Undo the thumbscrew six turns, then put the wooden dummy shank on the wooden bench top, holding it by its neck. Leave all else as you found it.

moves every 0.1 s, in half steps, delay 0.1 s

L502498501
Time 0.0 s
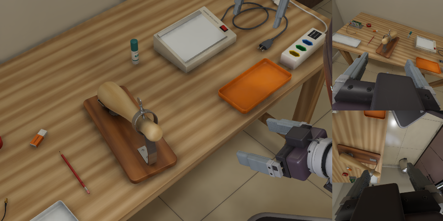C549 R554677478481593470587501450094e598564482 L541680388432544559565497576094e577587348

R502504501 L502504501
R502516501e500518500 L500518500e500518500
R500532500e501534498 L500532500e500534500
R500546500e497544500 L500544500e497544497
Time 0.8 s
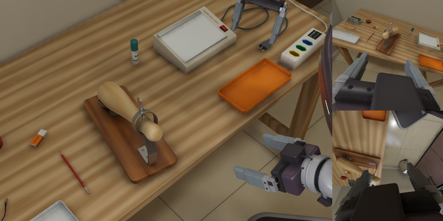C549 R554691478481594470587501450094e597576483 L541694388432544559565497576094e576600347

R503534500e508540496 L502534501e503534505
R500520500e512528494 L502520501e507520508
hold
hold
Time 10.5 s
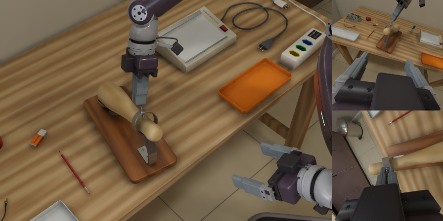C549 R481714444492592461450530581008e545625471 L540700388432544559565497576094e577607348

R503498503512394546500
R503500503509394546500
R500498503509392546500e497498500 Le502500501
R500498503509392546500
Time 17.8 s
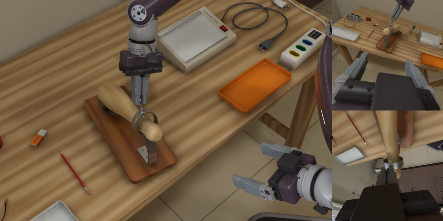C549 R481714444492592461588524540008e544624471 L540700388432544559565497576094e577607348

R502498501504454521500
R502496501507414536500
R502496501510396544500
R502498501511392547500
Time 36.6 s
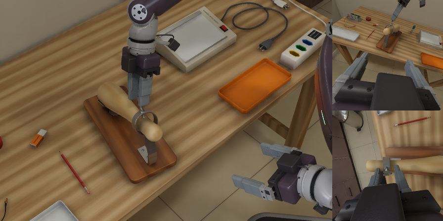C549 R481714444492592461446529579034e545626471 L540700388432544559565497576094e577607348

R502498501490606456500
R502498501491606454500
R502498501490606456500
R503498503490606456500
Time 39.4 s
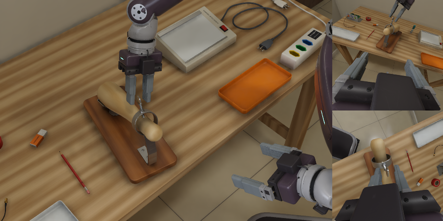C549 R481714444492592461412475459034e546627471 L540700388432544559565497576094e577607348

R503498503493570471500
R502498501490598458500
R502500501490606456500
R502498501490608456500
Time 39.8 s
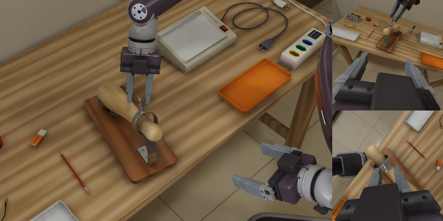C549 R481714444492592461401497513034e546627471 L540700388432544559565497576094e577607348

R503498503490608456500
R504498501491606454500
R503498500489606453500
R502498501490606456500
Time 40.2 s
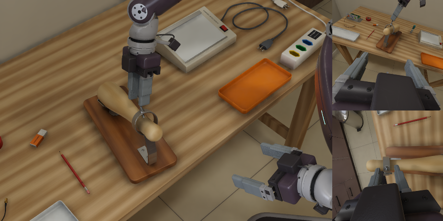C549 R481714444492592461447529580034e545626471 L540700388432544559565497576094e577607348

R502498501490606456500
R502498501490606456500
R503498503490606456500
R504498501490608456500
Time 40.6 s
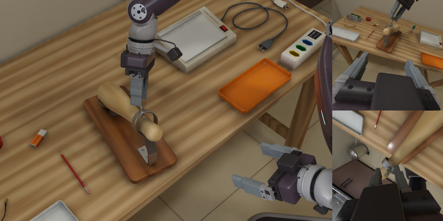C549 R481714444492592461532539586034e545625471 L540700388432544559565497576094e577607348

R504498501490608456500
R502498501492582465500
R502498501495538483500
hold
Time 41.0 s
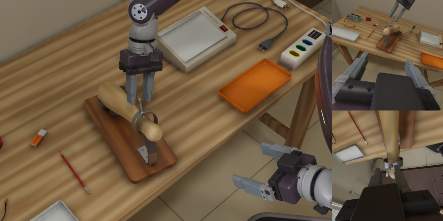C549 R481714444492592461587525542034e544624471 L540700388432544559565497576094e577607348

hold
hold
R502498501500500500475
hold
hold
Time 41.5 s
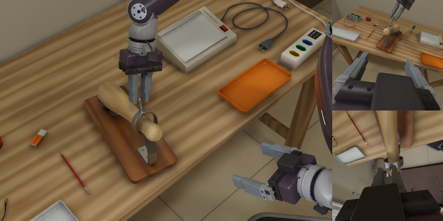C549 R481714444492592461588525541009e544624471 L540700388432544559565497576094e577607348

hold
R502498501501476511500
R502498501506432531500
R502498501510402542500
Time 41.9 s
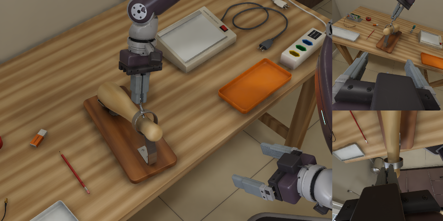C549 R481714444492592461579530553008e544624471 L540700388432544559565497576094e577607348

R503498500510394544500
R503498500509392546500
R502498501509392546500
R502498501510392544500
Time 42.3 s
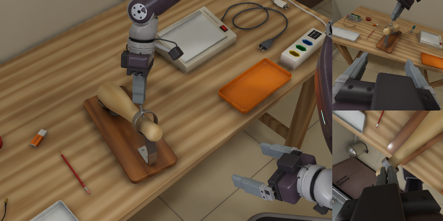C549 R481714444492592461503540592008e545625471 L540700388432544559565497576094e577607348

R503498503510394544500
R503498503509394546500
R503498503511394547500
R503498503511394547500
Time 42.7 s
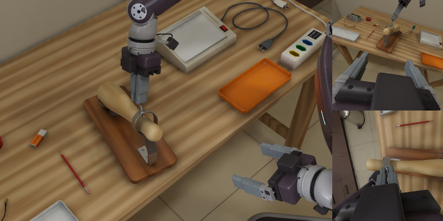C549 R481714444492592461424520562008e545626471 L540700388432544559565497576094e577607348

R502498501510392544500
R500498503510392544500
R500498503511394547500
R502498501507418536526
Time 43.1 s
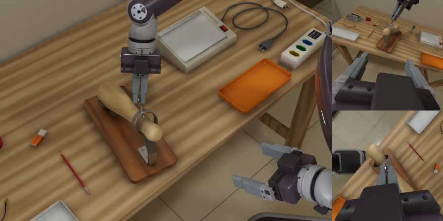C549 R481714444493592461402486485008e545627471 L540700388432544559565497576094e577607348

R502498501503462518500
hold
R504498501500500500500
R504498501499524489500
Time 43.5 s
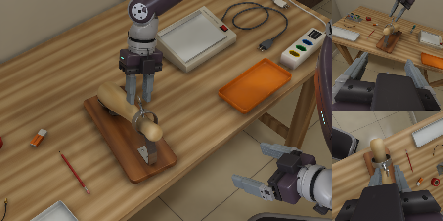C549 R481714444492592461412475459034e546627471 L540700388432544559565497576094e577607348

R502498501493568471500
R502498501490598458500
R502498501490606456500
R504498501491608454500
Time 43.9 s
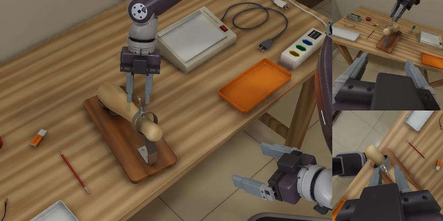C549 R481714444492592461401497513034e546627471 L540700388432544559565497576094e577607348

R502498501491608454500
R502498501490606456500
R502498501490606456500
R503498503490606456500
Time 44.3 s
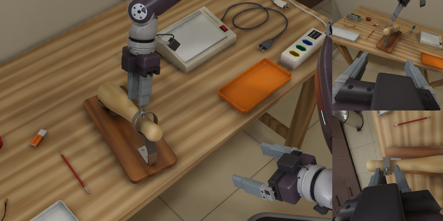C549 R481713444492592461446529579034e545626471 L540700388432544559565497576094e577607348

R504498501490606456500
R503498500490606456500
R503498500488608454500
R502498501488608454500
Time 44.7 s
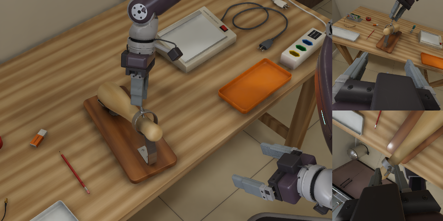C549 R481714444492592461532539586034e545625471 L540700388432544559565497576094e577607348

R503500503490606456500
R502498501492582465475
R502496501495538483500
hold
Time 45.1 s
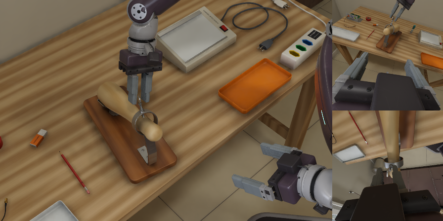C549 R481714444492592461587525542011e544624471 L540700388432544559565497576094e577607348

hold
R502498501503476513500
R502498501507432529500
R502498501510402542500
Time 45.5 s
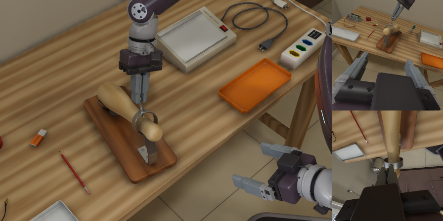C549 R481713444492592461579530554008e544624471 L540700388432544559565497576094e577607348

R502498501509394546500
R503498500509392546500
R503498500510392544500
R502498501510392544500
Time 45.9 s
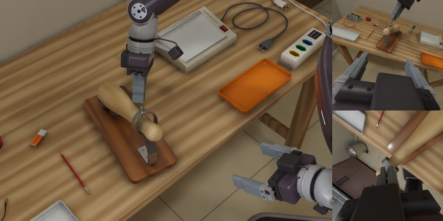C549 R481713444492592461503539592008e545625471 L540700388432544559565497576094e577607348

R503498503509394546500
R503498503509394546500
R503498503511392547500
R502498501511392547500
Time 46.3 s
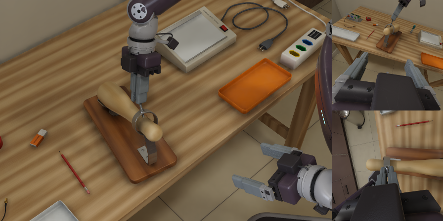C549 R481713444492592461424520562008e545626471 L540700388432544559565497576094e577607348

R502498501510394544500
R500498503510394544500
R500498503509394546500
R502498501507418536500e500494500 Le502500501
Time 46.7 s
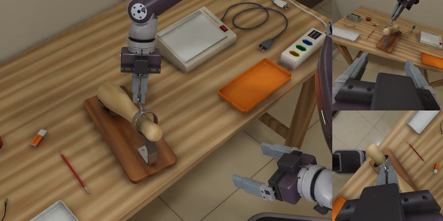C549 R481713444493592461402486485008e546627471 L540700388432544559565497576094e577607348

R502498501503462518500
hold
hold
R502498501
R502498501500500500526
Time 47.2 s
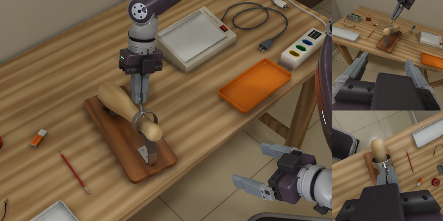C549 R481713444492592461412475459008e545626471 L540700388432544559565497576094e577607348

hold
hold
hold
R504498501498524490500
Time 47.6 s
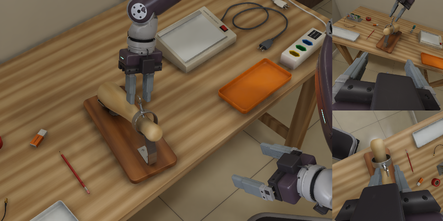C549 R481713444492592461412475459034e545626471 L540700388432544559565497576094e577607348

R503498503494568472500
R502498501491598460500
R502498501490606456500
R503498500490606456500
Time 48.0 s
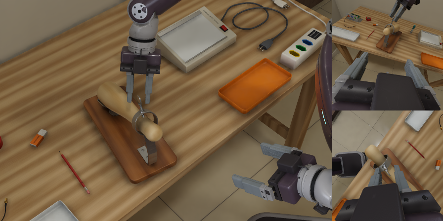C549 R481713444492592461401496513034e545625471 L540700388432544559565497576094e577607348

R504500501489606453500
R503498503489608453500
R502498501490608456500
R502498501490606456500
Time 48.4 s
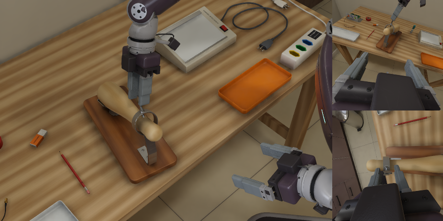C549 R481713444492592461447529580034e545625471 L540700388432544559565497576094e577607348

R504498501490606456500
R502498501490606456500
R502498501488606454500
R502498501488608454500
